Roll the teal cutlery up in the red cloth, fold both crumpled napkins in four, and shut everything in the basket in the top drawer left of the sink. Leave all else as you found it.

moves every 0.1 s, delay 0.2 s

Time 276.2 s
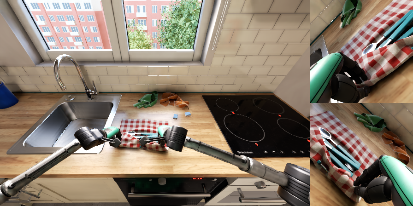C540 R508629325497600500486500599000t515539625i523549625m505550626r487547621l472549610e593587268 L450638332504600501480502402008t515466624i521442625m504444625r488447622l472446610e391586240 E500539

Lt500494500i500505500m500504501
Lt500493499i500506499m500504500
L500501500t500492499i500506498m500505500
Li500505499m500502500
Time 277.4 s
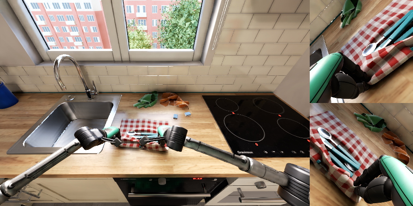C540 R508629325497600500486500599000t515539625i523549625m505550626r487547621l472549610e593587268 L451638332503600501480502402000t516459625i525449626m505450626r488453622l472451610e391586240 E500539

Li496517492
hold
L499500500i499518492
hold
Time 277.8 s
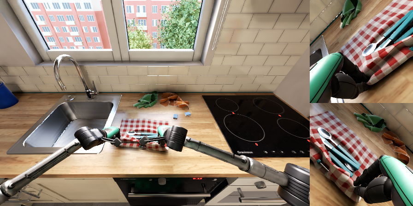C540 R508629325497600500486500599000t515539625i523549625m505550626r487547621l472549610e593587268 L451638332504600501480502402000t514459625i520448626m505449626r488453622l472451610e391586240 E500539

L500501500
L500501500
hold
hold
hold
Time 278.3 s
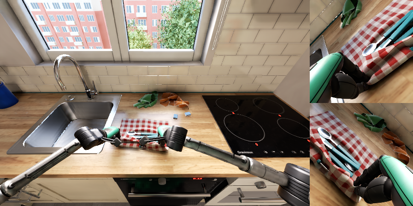C540 R508629325497600500486500599000t515539625i523549625m505550626r487547621l472549610e593587268 L451638332504600501480502402000t514459625i521448626m505449626r488453622l472451610e391586240 E500539

L500500500
hold
hold
hold
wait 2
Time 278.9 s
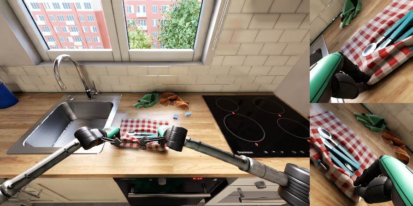C540 R508629325497600500486500599000t515539625i523549625m505550626r487547621l472549610e593587268 L451638332504600501480502402000t514459625i521448626m505449626r488453622l472451610e391586240 E500539

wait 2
R500500501t503527488i496486494m500492496 L500499500
Rt504529487i496484493 L500497500
R500501503t504530486 L500494500
R500502504m501491496 L500492500
R500502505 L500491500
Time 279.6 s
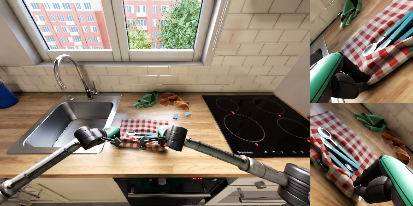C540 R508630326497600500485500599000t514540624i523549625m504549625r487547621l472549610e593587268 L451637332503600501480502402000t514459625i521448626m505449626r488453622l472451610e391586240 E500539

R500502504i498483492 L500491500
R500501503 L500493500
R500501502 L500496500
L500498500
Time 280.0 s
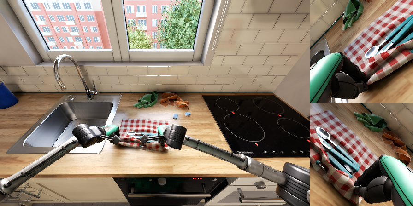C540 R508631327497600500486500599000t513540624i521550625m503549626r487547621l472549610e592587269 L450634332503600501480502402000t514459625i521448626m505449626r488453622l472451610e390585241 E500539

hold
hold
hold
hold
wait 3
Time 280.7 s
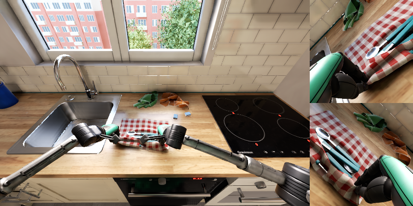C540 R508631328496600500486500599000t513540624i520550625m503549626r487547621l472549610e592587269 L450633332503600501480502402000t514459625i521448626m505449626r488453622l472451610e390584241 E500539

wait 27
L500499500
R501500500 L499499500
R502500501 L498499500
R503499501 L497499500
R504499501 L496499500
R504499501 L496499500
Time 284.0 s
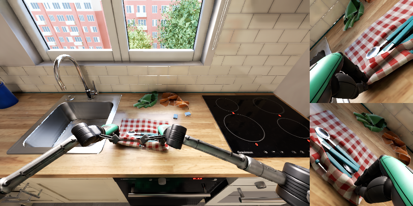C540 R508631328496600500486500599000t513540624i520550625m503549626r487547621l472549610e592587269 L450633332504600501480502402000t514459625i521448626m505449626r488453622l472451610e389584241 E500539

R504500501 L496498500
R504500502 L495498500
R505500502 L495499500
R505500502 L495499499
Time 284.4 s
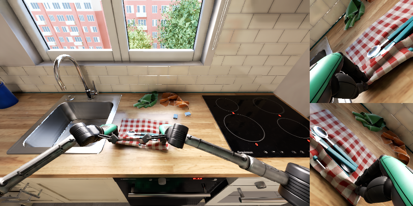C540 R510631328496600500486500599000t513540624i520550625m503549626r487547621l472549610e593587268 L449633332504600501480502402000t514459625i521448626m505449626r488453622l472451610e389583240 E500539

R505500501 L496499499
R505500501 L495498500
R505499501 L495499500
R505499501 L494499501
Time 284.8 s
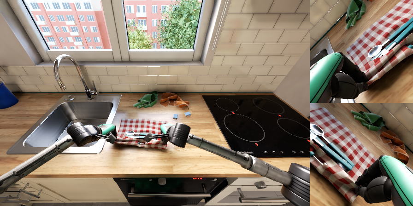C540 R511631329496600500485500599000t513540624i520550626m503549626r487547621l472549610e594586268 L447632331504600501480502402000t514459625i521448626m505449626r488453622l472451610e388582240 E500539

R504500501 L495499501
R499500500 L501500500
hold
hold
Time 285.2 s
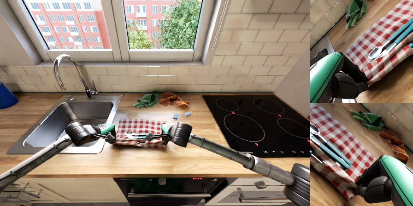C540 R512631329496600500485500599000t513541624i520551626m503550626r487547621l472549610e595586267 L446632332504600501480502402000t514459625i521448626m505449626r488453622l472451610e387581239 E500539

hold
hold
hold
R500500501 L499500502
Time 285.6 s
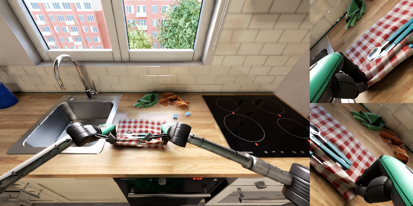C540 R512631329496600500486500599000t514541624i520551626m503550626r487547621l472549610e595586268 L447632331504600501480502402000t514459625i521448626m505449626r488453622l472451610e387582239 E500539

R500499504499500500500 L499499502
R499497508498500499500 L500498503498500501500
R498495511497500499500 L501498503497500501500
R497495513496500499500 L502498504497500501500
R497495514496500499500 L503498504497500501500
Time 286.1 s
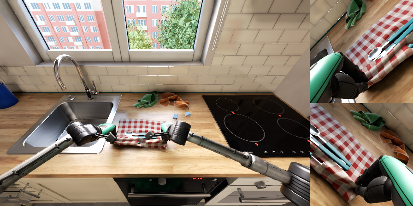C540 R512630331497600498486501599000t514541624i520551626m503550626r487547621l472549610e594586269 L447632332503600500480501402000t514459625i521448626m505449626r488453622l472451610e388582240 E500539

R497496514496500499500 L503498504497500501500
R497497513495500500500 L503498504497501501500
R497500514494500499500 L503500504496500500500
R498503514494500499500 L502502504495500501500
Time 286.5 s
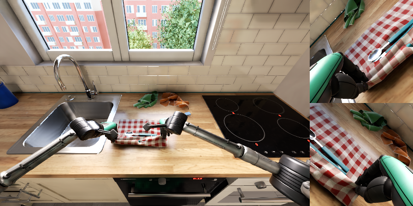C540 R510629336498600493486507599000t513541624i520551626m503550626r487547621l472549610e590585273 L448631333502600496480496402000t514459625i521448626m505449626r488453622l472451610e390583244 E500539

R498505514493500499500 L501503504495500501500
R498506514493500499500 L502503505495500501500
R498505514493500499500 L502503505495500501500
R499505512494500499500 L502503504496500501500
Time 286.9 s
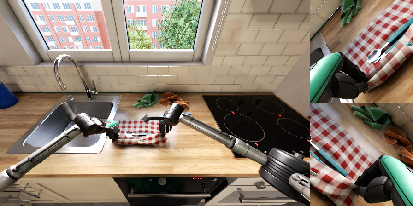C540 R509630341499599484486516598000t513541624i520551626m503550626r487547621l472549610e585584278 L449632335501599489480490403000t514459625i521448626m505449626r488453622l472451610e392584248 E500539

R499504509496500500500 L501502502497500501500
R499503505497500500500 L501501501
R500501502 L500500501499500500500
hold
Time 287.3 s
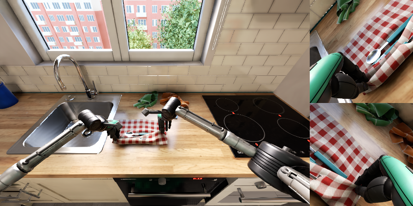C540 R509632346500597475486525596000t513541624i520551626m503550626r487547621l472549610e579583281 L449633336500599483480484403000t514459625i521448626m505449626r488453622l472451610e395586251 E500539

hold
hold
hold
R500499499501500500500 L500500498501500500500
